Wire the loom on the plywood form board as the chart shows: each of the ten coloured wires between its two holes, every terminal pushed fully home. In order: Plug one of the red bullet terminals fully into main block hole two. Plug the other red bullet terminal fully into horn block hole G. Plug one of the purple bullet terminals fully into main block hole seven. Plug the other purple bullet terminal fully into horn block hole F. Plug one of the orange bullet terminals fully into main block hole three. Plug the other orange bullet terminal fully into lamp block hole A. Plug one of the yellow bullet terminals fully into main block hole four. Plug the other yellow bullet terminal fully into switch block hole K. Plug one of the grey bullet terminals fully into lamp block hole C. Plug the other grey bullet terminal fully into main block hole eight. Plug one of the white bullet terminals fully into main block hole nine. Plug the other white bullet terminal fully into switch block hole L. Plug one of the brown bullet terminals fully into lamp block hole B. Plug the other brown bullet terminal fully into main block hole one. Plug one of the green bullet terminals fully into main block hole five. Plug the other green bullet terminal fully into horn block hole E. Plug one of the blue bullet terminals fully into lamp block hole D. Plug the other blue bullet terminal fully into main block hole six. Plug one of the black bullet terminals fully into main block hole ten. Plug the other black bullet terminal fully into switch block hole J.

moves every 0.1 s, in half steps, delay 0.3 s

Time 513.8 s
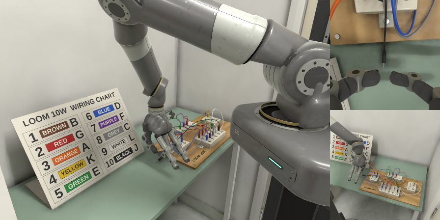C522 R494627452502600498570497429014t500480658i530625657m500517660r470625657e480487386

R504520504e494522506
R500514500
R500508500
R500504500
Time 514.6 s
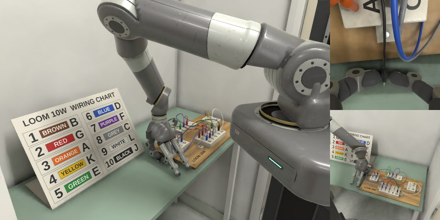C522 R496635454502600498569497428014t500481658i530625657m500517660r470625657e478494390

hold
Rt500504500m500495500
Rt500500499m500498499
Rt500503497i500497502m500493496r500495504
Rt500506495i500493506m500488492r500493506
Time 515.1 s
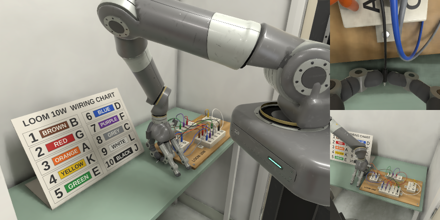C522 R496635454502600498569497428005t500485658i530625657m500513660r470625657e478494390

Rt500507495i500493506m500487492r500493506
R500498500t500508496i500492506m500487493r500492506
R500496500i500492506m500488494r500492506
R500488500i500492506r500492506
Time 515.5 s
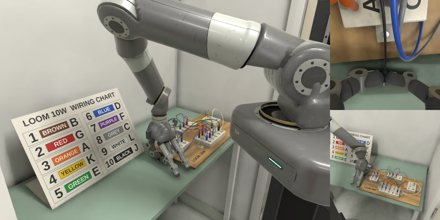C522 R496635454502600498569497428002t500486657i530620661m500511659r470619662e478494390

R500478502i500492505r500492505
R502466504i500492505m500487493r500492505
R506456506i500492505r500492505
R508448508i500492505r500492505
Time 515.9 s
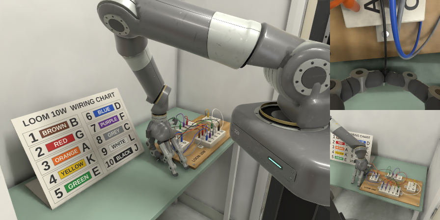C522 R496633454502600498569497428001t500486657i530610668m500511659r470610669e479492389

R508442508
R509440511
R513438511
R515438513
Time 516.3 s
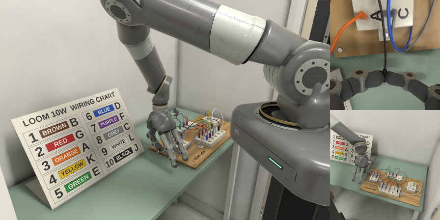C522 R497622456502600498569497428001t500486657i530601674m500511659r470600674e482484387

R519436511
R528444504498498498500
R537458492498496498500
R543476478496494496500
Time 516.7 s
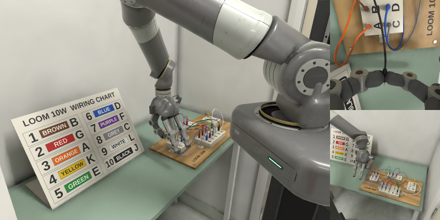C522 R500608459502600498569497428001t500486657i530599675m500511659r470599675e486475385

R548490465496490496500
R550502459496490496500
R542512458496492496500e497500488
R528526462496494496500
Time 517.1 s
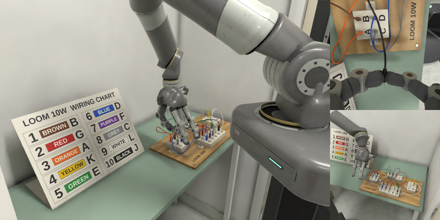C522 R510602454504600496572494431001t500486657i530599675m500511659r470599675e489470383

R508544468498496498500
R496554474
R491556475
R489554477
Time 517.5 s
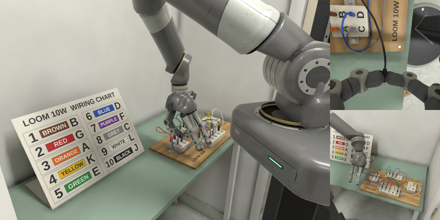C522 R516607446507600494576491435001t500486657i530599675m500511659r470599675e488471382

R487548481
R487542485
R491538487
R491536487
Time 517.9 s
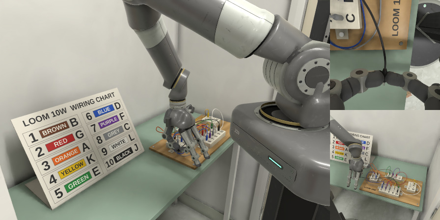C522 R514619441507600494576491435001t500486657i530599675m500511659r470599675e484478383

R491534487
R491528489
R494520494
R498512496
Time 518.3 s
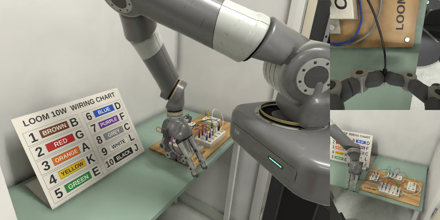C522 R512627438507600494576491435001t500486657i530599675m500511659r470599675e481483384

hold
hold
hold
R500506500t500506497m500489494
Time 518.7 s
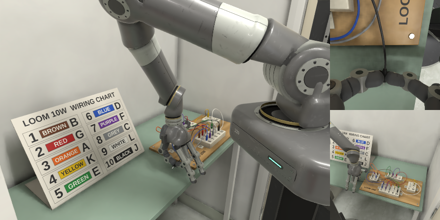C522 R511630437507600494576491435001t500486657i530599675m500511659r470599675e481485384

R500512500t500505498m500491496
R500516500t500504498m500493496
R500516500t500504499m500493497
Rt500503499m500494497
R498502500
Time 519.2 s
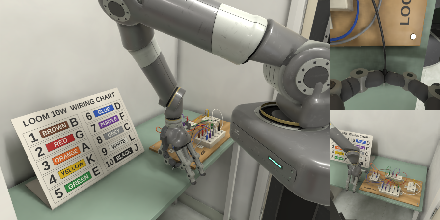C522 R511633437507600494576491435002t500486657i530599675m500511660r470599675e480487385

Ri500500499m500495497
R500500500
Rt500502499m500496498
Rt500501499i500501500m500499499
Rt500499500m500501500
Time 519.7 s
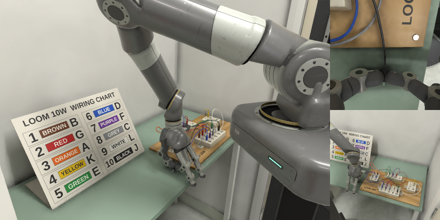C522 R511634437507600494576491435002t500485658i530599675m500511660r470599675e480488385

Rt500498500i500500501m500502500
Rt500496500m500503500
Rt500495500m500504500
Ri500512493m500505500r500512492
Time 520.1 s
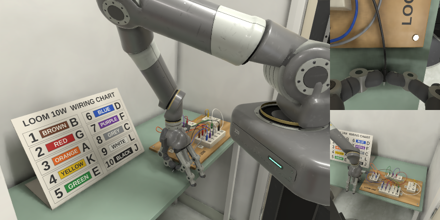C522 R511634437507600494576491435005t500485658i530600674m500512660r470599675e480488385

Ri500517488r500515491
Ri500515490r500516490
Rr500515489
R500498500i500507495r500508493
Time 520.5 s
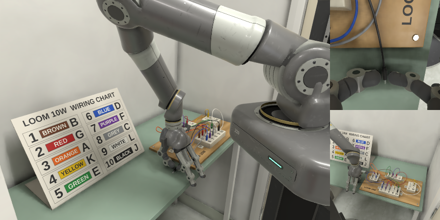C522 R511634437507600494576491435013t500480658i530606672m500517660r470604672e480488385

R498490498i500505496r500505495e501496490
R498478498i500505496r500505496e503486482
R496464494i500505496r500509492
R496456494i500505496r500509492
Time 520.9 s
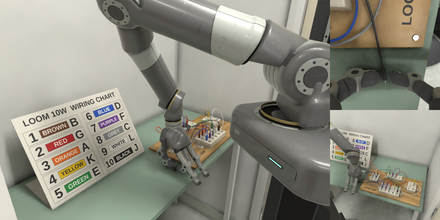C522 R511633437507600494576491435015t500479658i530616664m500518660r470619662e480488385

R494460494i500505495r500505496
R496472496
R498488498i500504496
hold
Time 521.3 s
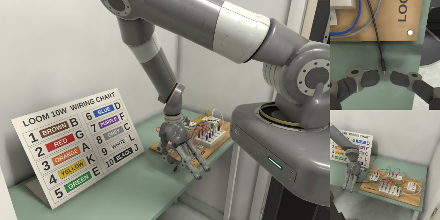C522 R510625436507600494576491435016t500479658i530621660m500518660r470624658e482481380

hold
hold
hold
Ri500505496
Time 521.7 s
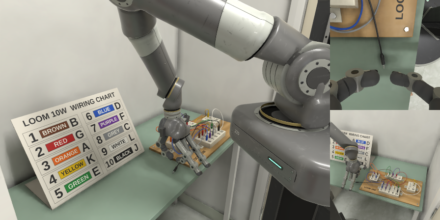C522 R509623436507600494576491435016t500479658i530621660m500518660r470625657e483479379

R500498500
hold
Ri500501499
hold
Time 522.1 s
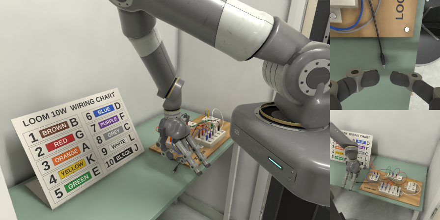C522 R509623436507600494576491435016t500479658i530623659m500518660r470625657e483479379

hold
hold
R500494500502514496500
R500488500506530494500t500502499i500497502m500497498r500497502
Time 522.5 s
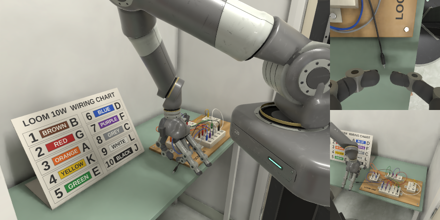C522 R509623436507600494576491435016t500479658i530625656m500518660r470625657e483479379

R500486500506536492500t500501500i500499500m500499500r500499500
R500488500504538492500t500502499i500498501m500497499r500498501
R500488502504538492500t500503499i500495504m500496499r500495504
R500486502505536490500t500501500i500502499m500500501r500502499
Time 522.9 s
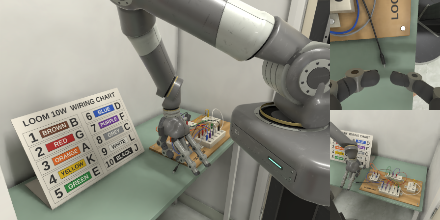C522 R509621436509600496565491425014t500480658i530623658m500517659r470623658e483478376

R502486500505536490500i500502499m500502501r500502499
R502488502503536490500t500499501r500504497
R502488504503536490500i500501499
R502488504501536490500
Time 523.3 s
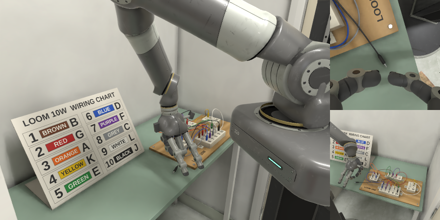C522 R510618436514599496540491409010t500482657i530623658m500515659r470623659e483479372

R502488502501536490500
R502488504501536490500
R502488504499536490500
R502488504499538490500
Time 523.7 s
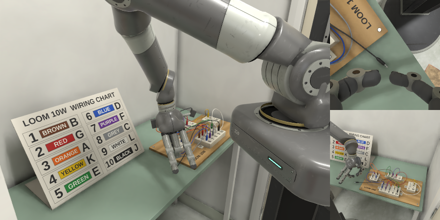C522 R510615437520598493513490401013t500481658i530625657m500517660r470625657e482480371

R504488506499538490500
R504488506496536492500
R504488506496536492500
R506490508496536492500
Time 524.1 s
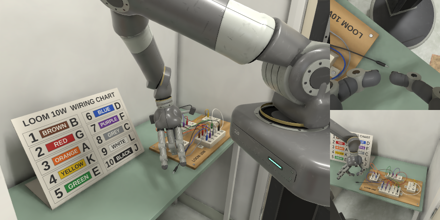C522 R511613437524596486484490402013t500481658i530625657m500517660r470625657e481482374

R504490508494536492500
R506492508494536492500
R505494510494536492500
R505496510492536494500
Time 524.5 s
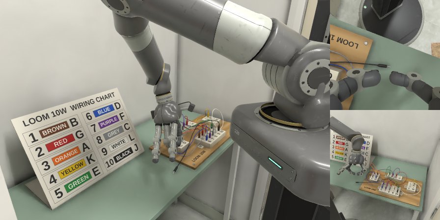C522 R512610439525594477457490410013t500481658i530625657m500517660r470625657e481483380

R507498510492536494500
R507502512492536494500
R505506510492536494500
R506510508492536496500
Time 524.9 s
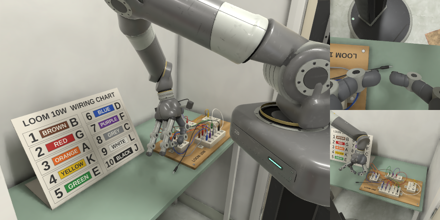C522 R513609441523591466433489426013t500481658i530625657m500517660r470625657e482484390

R506512506492538496500
R504512506490538497500
R502512506490536497500
R502512504490536497500
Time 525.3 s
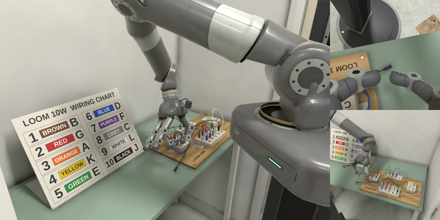C522 R514610443516588455415489449013t500481658i530625657m500517660r470625657e485486402

R504512502490536499500
R502512502492536500500
R502512504492536500500
R502512504490536501500
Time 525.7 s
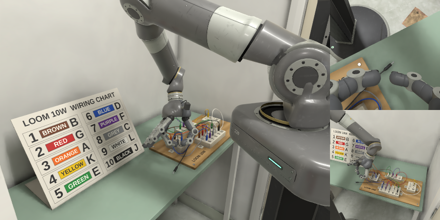C522 R514613443504584446404489475013t500481658i530625657m500517660r470625657e489488413

R502514502490536501500
R502514502492538502500
R502514500492538504500e528510542
R502512500490536503500
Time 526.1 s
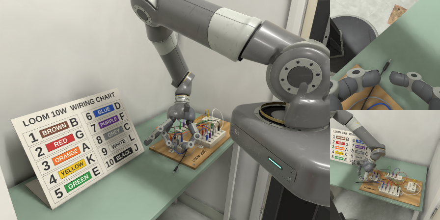C522 R514616444489580441401488503013t500481658i530625657m500517660r470625657e495489423

R502512500490536503500
R502512502492534504500
R502512500496526504500
R502514500498516502500
